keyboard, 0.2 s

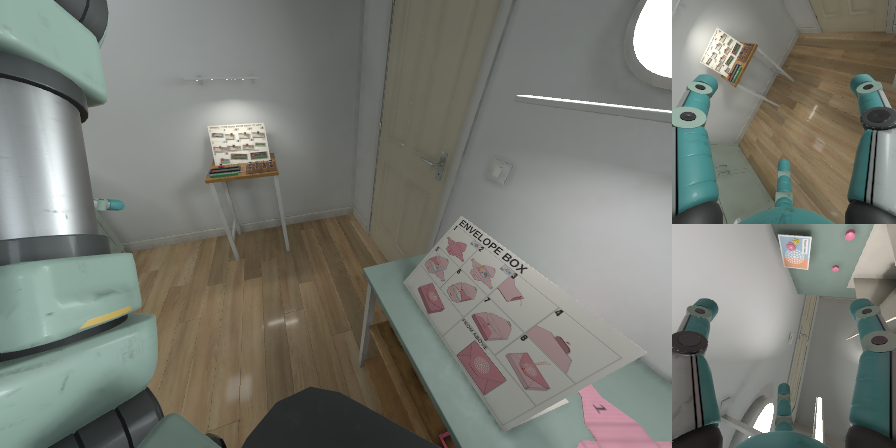R 671 289 136, 13 58 81, -93 -21 30, 142, tips 0 -82 147, 71 41 147, -71 41 147. L -452 175 348, 15 51 85, 94 19 -28, 142, tips 0 82 147, 71 -41 147, -71 -41 147. Base. Head 25 35. Camera 644, 0 58 82, 100 0 0

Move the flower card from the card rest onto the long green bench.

B 11 -7 5.9
